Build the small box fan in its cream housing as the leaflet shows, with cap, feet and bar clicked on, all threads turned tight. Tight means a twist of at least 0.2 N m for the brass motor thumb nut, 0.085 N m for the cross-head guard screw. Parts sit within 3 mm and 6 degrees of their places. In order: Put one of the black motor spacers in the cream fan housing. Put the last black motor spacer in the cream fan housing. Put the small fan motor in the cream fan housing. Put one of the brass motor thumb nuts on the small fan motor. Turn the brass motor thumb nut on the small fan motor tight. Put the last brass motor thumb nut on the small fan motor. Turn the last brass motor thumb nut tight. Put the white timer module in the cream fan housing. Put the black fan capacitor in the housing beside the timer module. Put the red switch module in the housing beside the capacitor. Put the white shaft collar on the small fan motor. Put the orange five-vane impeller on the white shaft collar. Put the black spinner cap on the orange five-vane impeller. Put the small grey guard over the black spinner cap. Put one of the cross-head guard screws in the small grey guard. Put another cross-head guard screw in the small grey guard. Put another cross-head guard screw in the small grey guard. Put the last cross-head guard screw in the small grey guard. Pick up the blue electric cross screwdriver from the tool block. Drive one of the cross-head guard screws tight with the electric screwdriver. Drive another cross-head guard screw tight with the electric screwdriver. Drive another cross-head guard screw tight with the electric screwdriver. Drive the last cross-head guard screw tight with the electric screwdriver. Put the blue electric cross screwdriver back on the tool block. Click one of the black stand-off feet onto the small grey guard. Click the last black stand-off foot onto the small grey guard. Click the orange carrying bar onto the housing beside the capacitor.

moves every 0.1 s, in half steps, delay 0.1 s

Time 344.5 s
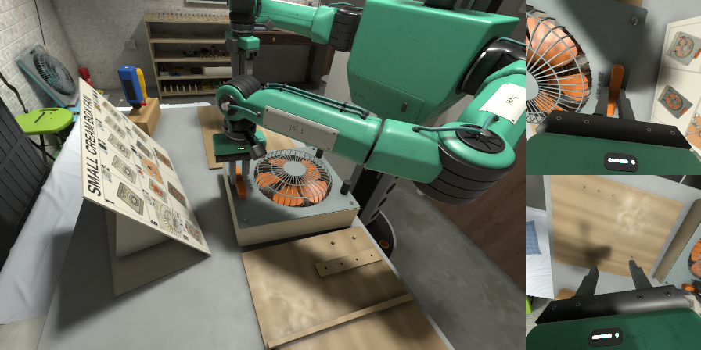C541 R487572450500600499564500423058e490536541 L492604362500600500404500473017e577549321

hold
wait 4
L503504501
L503508501
L503512501
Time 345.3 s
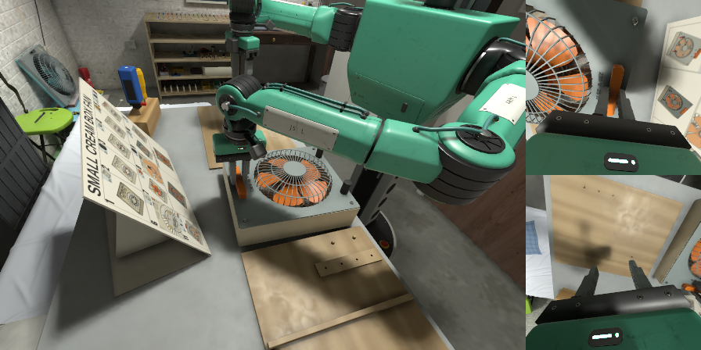C541 R487572450500600499564500423058e490536541 L492604362500600500404500473017e577550321

L503518501
L503522501
L503524501
hold
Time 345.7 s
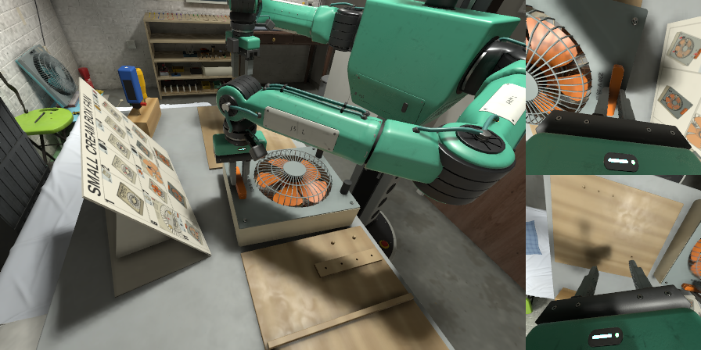C541 R487572450500600499564500423058e490536541 L492604361500600500404500473017e576550322

hold
hold
L503516501
L503508501
L503502501
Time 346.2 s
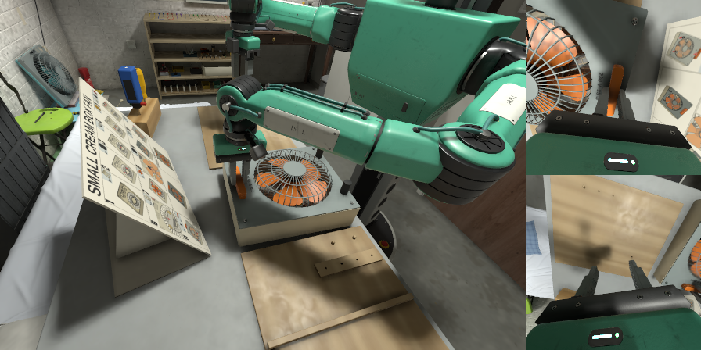C541 R487572450500600499564500423058e490536541 L492604361500600500404500473017e577550321

L503498501
L503496501
hold
hold
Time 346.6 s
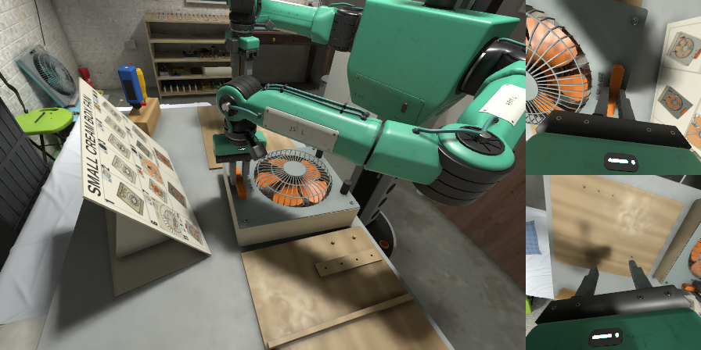C541 R487572450500600499564500423058e490536541 L492604361500600500404500473017e577550321

L503496501500500500510
hold
hold
hold
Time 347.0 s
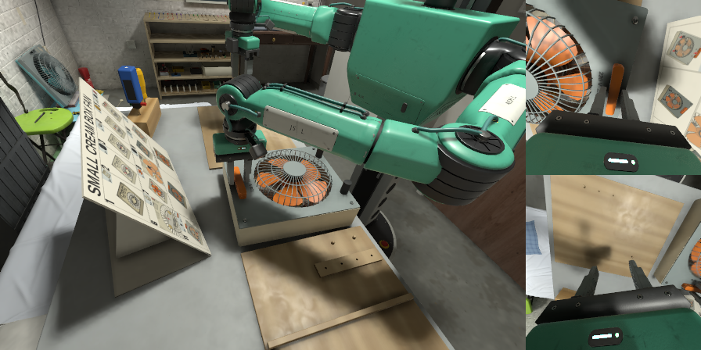C541 R487572450500600499564500423058e490536541 L492604362500600500404500473027e577550321

L502490499
L502474499
L505456496500496500500
L509440490500488500500
L516430474500478500500
